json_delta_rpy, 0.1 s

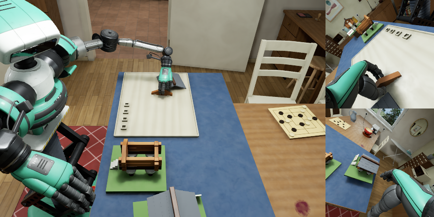R 378 -461 400, 0 0 -100, 100 0 0, 96, tips 15 -12 123, 21 106 124, 4 106 125, -13 107 122, -28 104 102. L 483 454 40, 0 0 -100, -4 100 0, 25, tips 15 -27 125, 24 -67 126, 6 -67 125, -10 -40 66, -21 -39 60. Base. Camera 621 -741 915, -8 76 -64, 99 13 3

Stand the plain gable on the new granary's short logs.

{"left": {"position": {"x": 0.1, "y": -0.1, "z": -1.3}, "grip": 0.15, "middle": {"middle_x": 0.0, "middle_y": 1.2, "middle_z": -0.8}}}
